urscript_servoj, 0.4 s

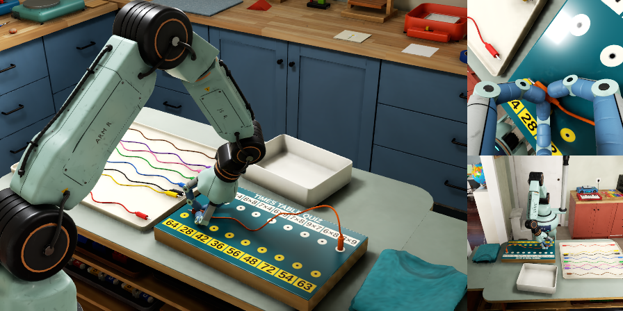R joints 11 34 107 42 49 39, 435 33 845, -6 50 -86, 10 -86 -50, 8, tips 0 -9 126, 13 5 131, -13 5 131. Torso joints 249. Base. Camera -496 -724 1669, 71 50 -49, 57 -82 -2
servoj([0.1904, 0.5900, 1.8635, 0.7364, 0.8532, 0.6778])
rq_move(240)
set_thumb([0.000, -0.009, 0.126])
set_index([0.013, 0.005, 0.131])
set_middle([-0.013, 0.005, 0.131])
set_torso([0.249])
set_base([0.000, 0.000, 0.0000])

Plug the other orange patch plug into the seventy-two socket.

servoj([0.1910, 0.5642, 1.8662, 0.7227, 0.8701, 0.6977])
rq_move(255)
set_thumb([0.000, -0.011, 0.130])
set_index([0.001, 0.004, 0.123])
set_middle([-0.001, 0.004, 0.123])
